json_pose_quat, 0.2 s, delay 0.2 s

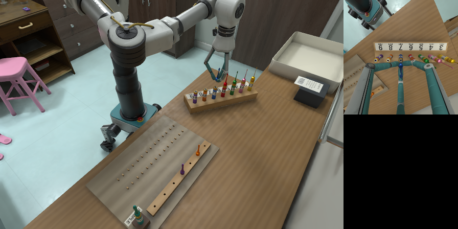R 569 -57 164, 0 0 -100, 97 24 0, 10, tips 0 -11 199, 10 5 199, -10 6 199. Base. Camera 724 -790 724, -31 60 -74, 89 45 -1
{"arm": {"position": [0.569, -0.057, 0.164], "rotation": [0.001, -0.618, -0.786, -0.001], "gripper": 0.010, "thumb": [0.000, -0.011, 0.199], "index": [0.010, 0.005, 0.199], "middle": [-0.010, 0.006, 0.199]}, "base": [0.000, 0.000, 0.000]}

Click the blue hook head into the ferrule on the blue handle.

{"arm": {"position": [0.569, -0.057, 0.145], "rotation": [-0.019, -0.618, -0.786, -0.001], "gripper": 0.000, "thumb": [0.001, 0.003, 0.194], "index": [-0.009, -0.008, 0.190], "middle": [0.008, -0.005, 0.191]}}
